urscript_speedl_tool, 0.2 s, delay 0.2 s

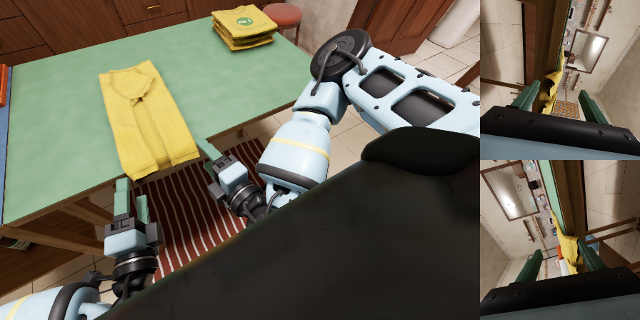R -76 370 242, -62 12 77, 5 99 -12, 70. L -219 382 157, -31 0 95, 1 -100 0, 76. Base. Head -30 58. Camera 395, 0 85 53, 100 0 0

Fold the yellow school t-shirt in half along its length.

speedl(in_tool([-0.018, 0.025, -0.004, 0.20, -0.07, -0.05]), a=5) # right
rq_move(93) # right
speedl(in_tool([0.000, -0.005, 0.000, 0.00, 0.00, 0.00]), a=5) # left
rq_move(79) # left
set_base([0.000, 0.000, 0.00])
set_head([0.00, 0.00])
